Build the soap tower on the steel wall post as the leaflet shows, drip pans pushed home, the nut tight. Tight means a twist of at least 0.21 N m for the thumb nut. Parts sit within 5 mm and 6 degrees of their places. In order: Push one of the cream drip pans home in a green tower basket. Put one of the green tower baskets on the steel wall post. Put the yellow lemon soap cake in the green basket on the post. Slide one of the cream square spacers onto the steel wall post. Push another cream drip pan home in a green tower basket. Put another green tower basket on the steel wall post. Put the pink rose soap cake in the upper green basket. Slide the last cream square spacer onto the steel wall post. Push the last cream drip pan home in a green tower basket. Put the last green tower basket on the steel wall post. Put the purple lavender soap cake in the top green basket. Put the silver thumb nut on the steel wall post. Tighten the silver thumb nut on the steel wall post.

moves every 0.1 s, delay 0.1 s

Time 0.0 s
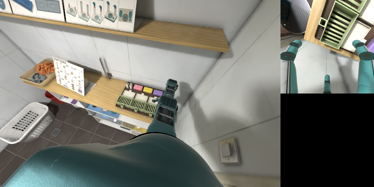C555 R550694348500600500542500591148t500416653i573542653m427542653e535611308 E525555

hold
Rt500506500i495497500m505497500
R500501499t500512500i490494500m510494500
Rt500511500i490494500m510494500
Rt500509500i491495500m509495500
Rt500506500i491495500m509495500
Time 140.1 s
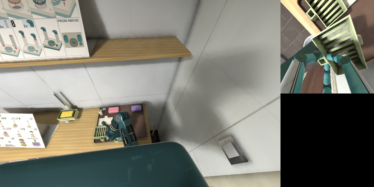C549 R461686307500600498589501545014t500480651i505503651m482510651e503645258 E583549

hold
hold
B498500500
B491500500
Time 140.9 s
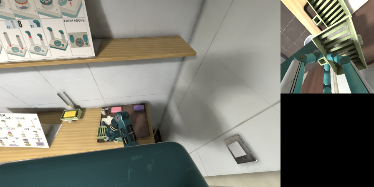C549 R460686307499600497589502545014t500480651i505503651m482510651e503645258 E583549

B444500500
B438500500
B434500500
B432500500
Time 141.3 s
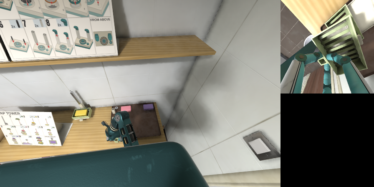C549 R461686307500600497589502545014t500480651i505503651m482510651e505645259 E583549

B430500500
B430500500
B433500500
B437500500
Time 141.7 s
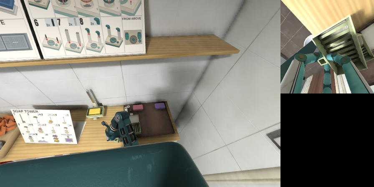C549 R461686307500600497589501545014t500480651i505503651m482510651e507645259 E583549

B443500500
B450500500
B458500500
B466500500
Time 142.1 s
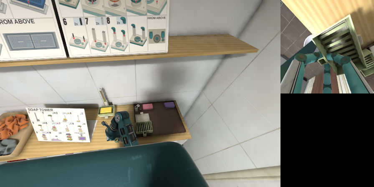C549 R461686307500600497589501545014t500480651i505503651m482510651e506645259 E583549

B477500500
Ri476486480 B488500500
B496500502
B500500508
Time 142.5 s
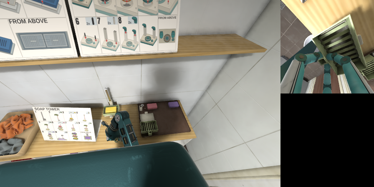C549 R462686307500600497589501545014t500480651i505503651m482510651e504645259 E583549

B501500517
B501500525
B500500534
R498500499 B500500542
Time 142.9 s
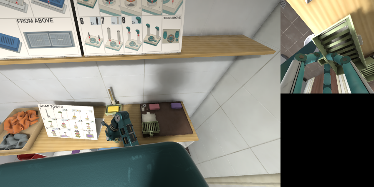C549 R461686307500600497589502545014t500480651i505503651m482510651e503645258 E583549

B500500549
B500500555
B500500561
R500499500 B500500568
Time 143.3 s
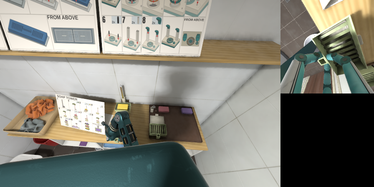C549 R461686307500600497589501545014t500480651i505503651m482510651e503645258 E583549

B500500573
B500500577
R499500500 B500500579
B500500583
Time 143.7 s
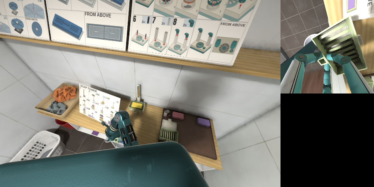C549 R461686307500600497589501545014t500480651i505503651m482510651e504645258 E583549

Ri476486481m529483480 B500500584
B500500586
B500500585
B500500584
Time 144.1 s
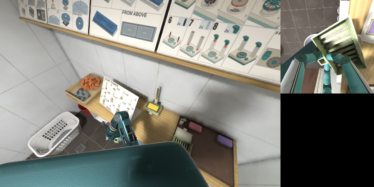C549 R461686307500600497589501545014t500480651i505503651m482510651e503645258 E583549

B500500582
B500500579
B500500575
B500500571
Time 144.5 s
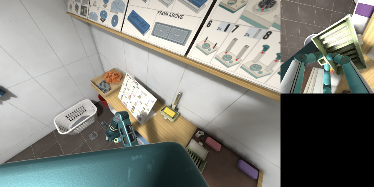C549 R461686307500600497589501545014t500480651i505503651m482510651e503645258 E583549

B500500566
B500500560
B500500553
B500500546
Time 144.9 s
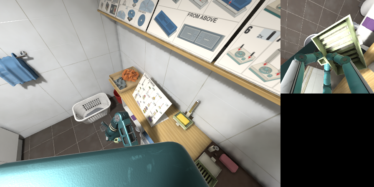C549 R461686307500600497589501545014t500480651i505503651m482510651e503645258 E583549

R501499500 B500500539
B500500530
B500500522
B500500513
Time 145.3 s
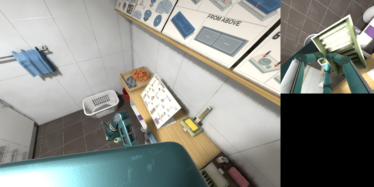C549 R461686307500600497589501545014t500480651i505503651m482510651e503645258 E583549

R501500500 B501500505
B509500500
B519500499
B523500499
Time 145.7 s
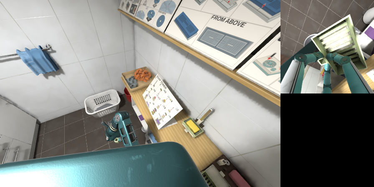C549 R462686307500600497589501545014t500480651i505503651m482510651e504645259 E583549

Rm530483479 B515500500
hold
hold
hold
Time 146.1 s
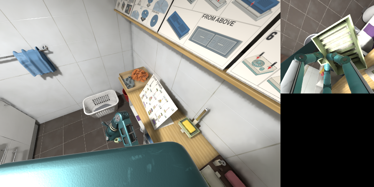C549 R460686307499600497589502545014t500480651i505503651m482510651e500645258 E583549

hold
hold
hold
hold
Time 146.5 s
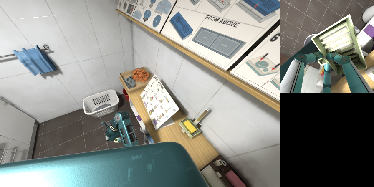C549 R461686307500600497589501545014t500480651i505503651m482510651e503645258 E583549

hold
hold
hold
E497500
